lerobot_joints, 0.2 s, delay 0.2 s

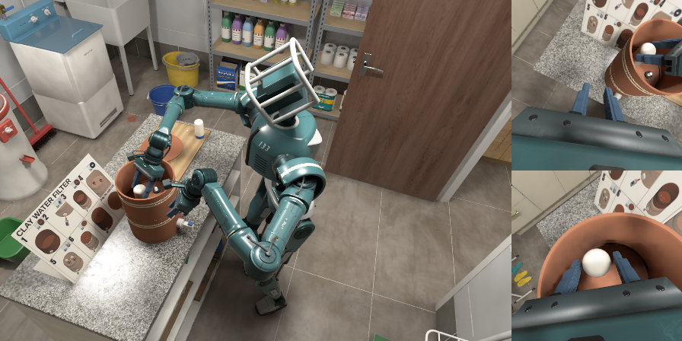R joints 86 31 -84 98 -115 66 41, 563 -43 1080, 49 29 -82, 50 -86 -1, 59. L joints 94 51 -79 125 -108 80 55, 464 137 1152, 54 -20 -82, -35 -94 0, 26. Torso joints 471. Base. Camera 460 878 2116, -24 -64 -73, -95 30 5
{"right_j1.pos": 86.0, "right_j2.pos": 31.1, "right_j3.pos": -84.2, "right_j4.pos": 98.5, "right_j5.pos": -114.7, "right_j6.pos": 66.3, "right_j7.pos": 40.8, "right_grip.pos": 53, "left_j1.pos": 94.2, "left_j2.pos": 51.1, "left_j3.pos": -78.9, "left_j4.pos": 125.2, "left_j5.pos": -107.9, "left_j6.pos": 79.7, "left_j7.pos": 54.9, "left_grip.pos": 24, "t1.pos": 471.4, "forward.pos": 0.0, "left.pos": 0.0, "turn_left.pos": 0.0}

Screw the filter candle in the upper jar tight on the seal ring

{"right_j1.pos": 88.1, "right_j2.pos": 26.0, "right_j3.pos": -84.4, "right_j4.pos": 89.6, "right_j5.pos": -105.4, "right_j6.pos": 74.0, "right_j7.pos": 34.8, "right_grip.pos": 53, "left_j1.pos": 94.2, "left_j2.pos": 51.1, "left_j3.pos": -78.9, "left_j4.pos": 125.2, "left_j5.pos": -107.9, "left_j6.pos": 79.7, "left_j7.pos": 54.9, "left_grip.pos": 24, "t1.pos": 471.4, "forward.pos": 0.0, "left.pos": 0.0, "turn_left.pos": 0.0}
